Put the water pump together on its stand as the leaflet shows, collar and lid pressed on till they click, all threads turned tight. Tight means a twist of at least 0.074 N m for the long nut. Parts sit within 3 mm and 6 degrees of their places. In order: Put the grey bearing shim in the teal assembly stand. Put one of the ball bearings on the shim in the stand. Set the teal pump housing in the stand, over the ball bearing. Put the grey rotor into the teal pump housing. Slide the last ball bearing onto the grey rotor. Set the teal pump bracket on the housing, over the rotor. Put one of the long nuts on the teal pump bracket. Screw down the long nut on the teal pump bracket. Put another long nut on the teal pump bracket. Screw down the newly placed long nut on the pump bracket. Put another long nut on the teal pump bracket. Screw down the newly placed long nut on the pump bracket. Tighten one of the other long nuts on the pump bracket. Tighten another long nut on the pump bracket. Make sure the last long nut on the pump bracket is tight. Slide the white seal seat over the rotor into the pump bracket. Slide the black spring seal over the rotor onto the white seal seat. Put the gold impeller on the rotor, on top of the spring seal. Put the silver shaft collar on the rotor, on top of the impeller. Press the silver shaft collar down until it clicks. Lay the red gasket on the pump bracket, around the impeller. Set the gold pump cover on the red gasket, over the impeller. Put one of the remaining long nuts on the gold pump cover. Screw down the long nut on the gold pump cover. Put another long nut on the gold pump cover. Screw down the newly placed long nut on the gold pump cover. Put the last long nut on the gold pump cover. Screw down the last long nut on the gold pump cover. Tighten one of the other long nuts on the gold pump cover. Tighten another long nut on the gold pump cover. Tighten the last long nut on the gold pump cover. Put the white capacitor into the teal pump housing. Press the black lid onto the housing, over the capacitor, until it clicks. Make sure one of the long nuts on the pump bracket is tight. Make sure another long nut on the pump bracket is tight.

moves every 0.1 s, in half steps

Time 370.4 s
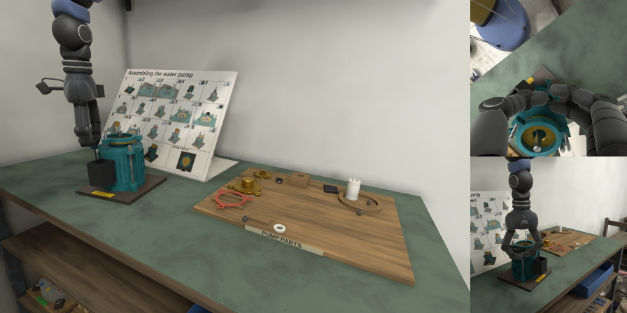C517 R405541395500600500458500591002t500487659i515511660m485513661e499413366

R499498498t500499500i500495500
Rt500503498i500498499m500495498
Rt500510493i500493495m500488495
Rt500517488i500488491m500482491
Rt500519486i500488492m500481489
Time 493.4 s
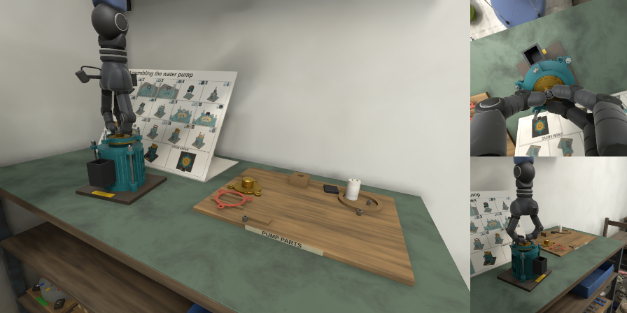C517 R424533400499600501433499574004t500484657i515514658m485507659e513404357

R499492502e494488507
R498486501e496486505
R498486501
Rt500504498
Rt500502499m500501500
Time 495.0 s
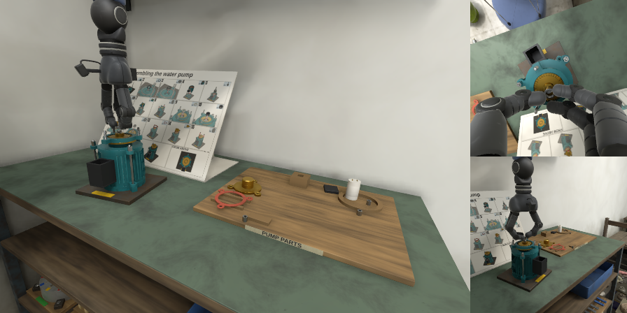C517 R425530401500600500434500575005t500485658i515516660m485508659e512401357

R499502498
R499504498
hold
R498502499
R496502499
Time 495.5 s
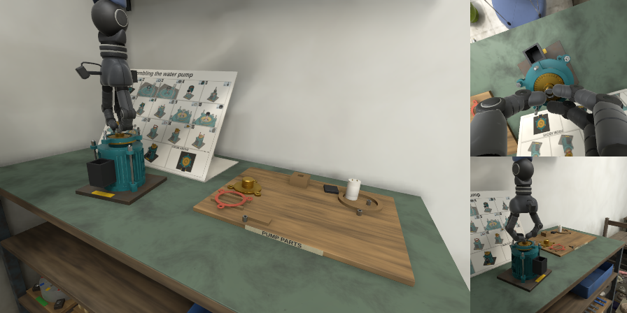C517 R425531401500600500434500575005t500485658i515516660m485508659e512402357

R497502497
R499502498
R498502499
R498502499
R498502499
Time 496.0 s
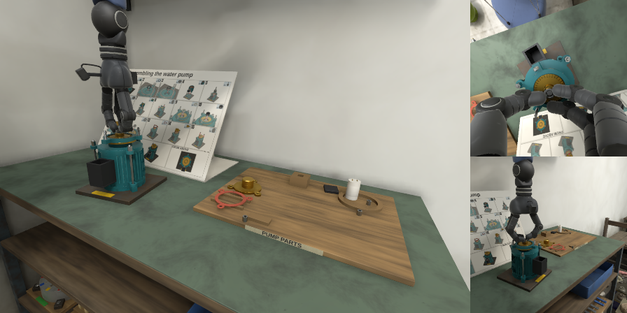C517 R425532400500600500434500575005t500484658i515515660m485508659e512402357

hold
hold
Rt500503499i500497499m500499500
hold
Rt500502499i500498499
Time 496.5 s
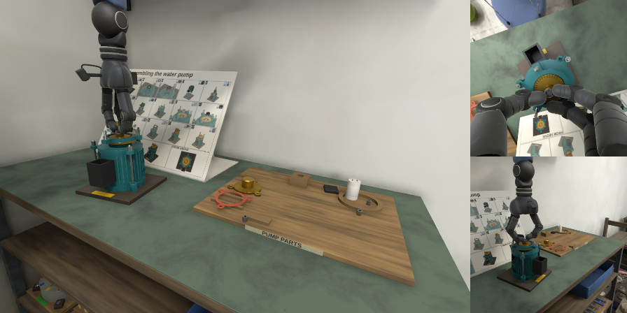C517 R425532401500600500433500575004t500484659i515515660m485507659e513403357

Rt500501500i500499500
Rt500499500i500501500m500502500
Rt500498500i500503500m500503500
Rt500496499i500504500m500505500
Rt500496499i500506500m500505500
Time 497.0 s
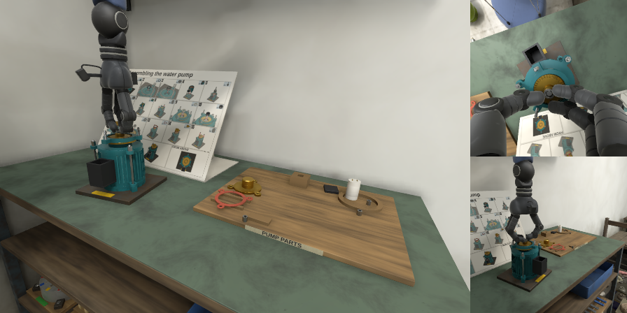C517 R425533400500600500433500575008t500482659i515515659m485510659e512403357

Rt500495500i500509501m500510501
Rt500497500i500510502
Ri500511503m500506501
Ri500511503
Ri500511503
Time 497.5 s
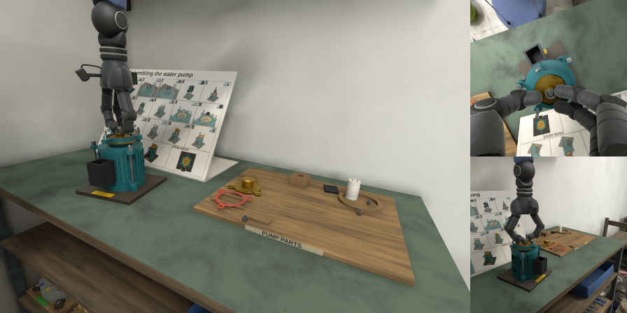C517 R425533400500600500433500574020t500477658i515519658m485520660e513403357

Rt500501500i500511503m500501500
R495496503i500512503
R494496500
R490496497i500509503
hold
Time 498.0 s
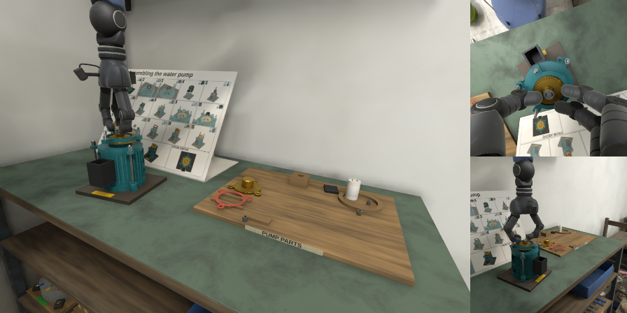C517 R424532400500600500433500575025t500478658i515531662m485520660e512403357

Ri500499501
Ri500491499
Rt500503500i500494498m500496500
Ri500493498m500495500
Ri500494499m500495500
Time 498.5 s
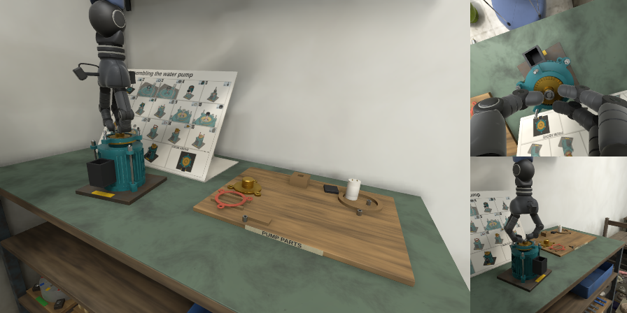C517 R424532400500600500434500575017t500481658i515523660m485517660e512402358

Rt500502501m500495500
Rt500502500i500495500m500495500
Rt500503500i500495500m500495500
Rt500504500i500495500m500495500
Ri500495500m500495500
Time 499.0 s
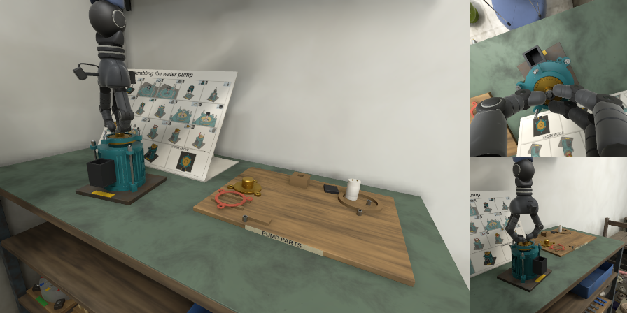C517 R424532400500600500434500575005t500485659i515515660m485510660e512402358

Rt500498500i500495500
Ri500495500
Ri500495500
Ri500495500
Rt500503499i500499499m500499499
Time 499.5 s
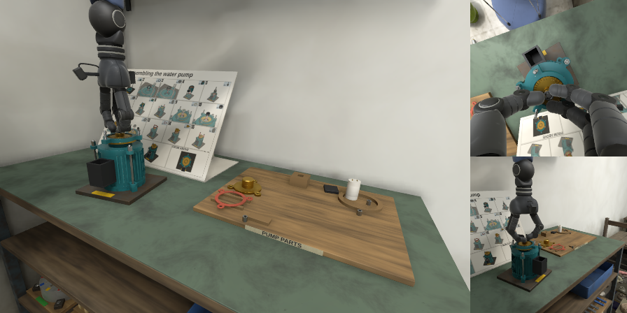C517 R424532400500600500434500575004t500482659i515510661m485507660e512402358

hold
Rt500504499i500499499m500498500
Rm500498500
Ri500498499
Rm500498499
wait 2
R496506499
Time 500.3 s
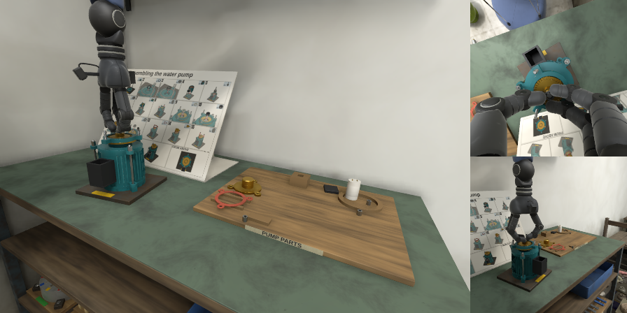C517 R424532400500600500434500575002t500484659i515511661m485506660e512402358

R496512499
R499516498t500503499
R499522498
R499526498t500504499i500497499
R499528498
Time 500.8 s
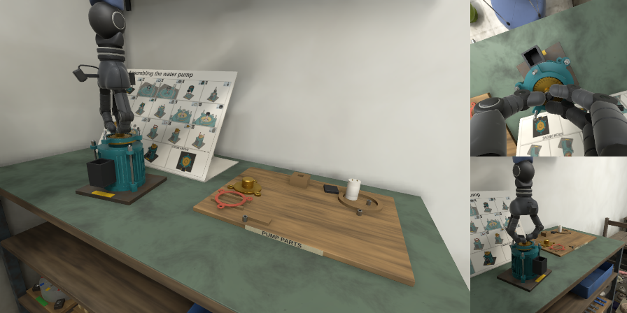C517 R424533400500600500434500575002t500483657i515511659m485505658e512404358

R499528498
hold
hold
R499518496
R499508496
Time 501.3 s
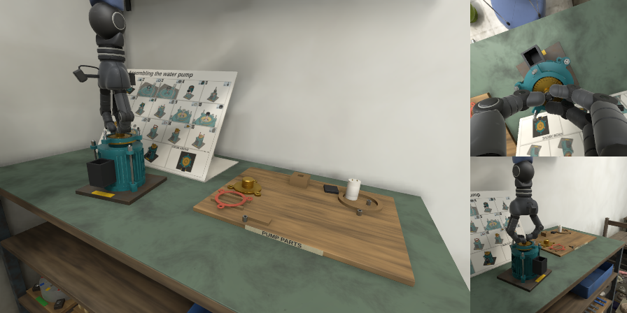C517 R424533400500600500434500575002t500483657i515511659m485505657e511404358

R499498496e502496499
R499490496e502492501
R497490497i500497499e502494501
Ri500497498
Rm500498499
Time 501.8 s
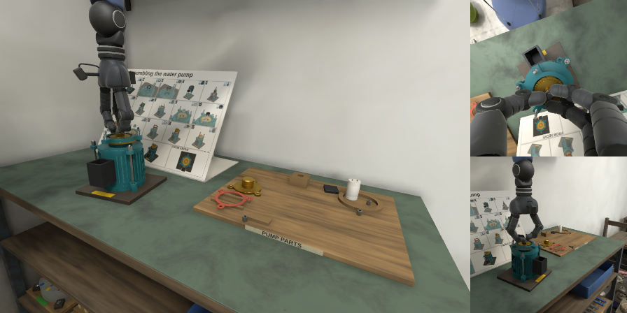C517 R424532400500600500434500575002t500484659i515511661m485506660e512402358

Ri500496498m500497499
hold
R499498498t500501499i500499498m500502499
R499494498t500497500i500505499m500509500
R498474499t500494500i500509499m500514500
R496450499t500494500i500508499m500514500
